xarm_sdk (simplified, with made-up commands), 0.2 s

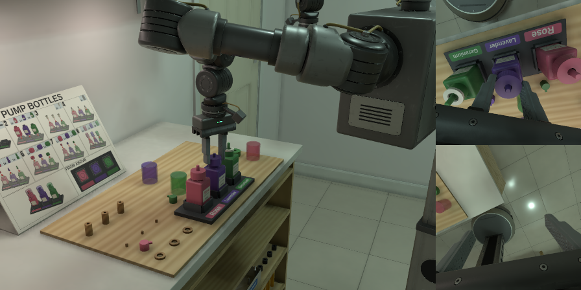R 488 -311 298, 0 0 -100, 0 -100 0, 110. L 436 251 128, 0 0 -100, 26 96 0, 38. Base. Camera -285 1118 595, 59 -72 -36, -77 -63 0
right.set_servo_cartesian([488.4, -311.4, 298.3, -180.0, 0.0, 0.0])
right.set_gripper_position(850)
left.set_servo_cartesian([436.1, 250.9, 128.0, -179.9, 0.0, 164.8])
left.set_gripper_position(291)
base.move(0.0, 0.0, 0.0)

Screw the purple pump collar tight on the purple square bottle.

right.set_servo_cartesian([488.5, -311.4, 298.3, -180.0, 0.0, -0.1])
left.set_servo_cartesian([436.3, 250.9, 127.8, -179.9, 0.0, 132.8])
left.set_gripper_position(215)
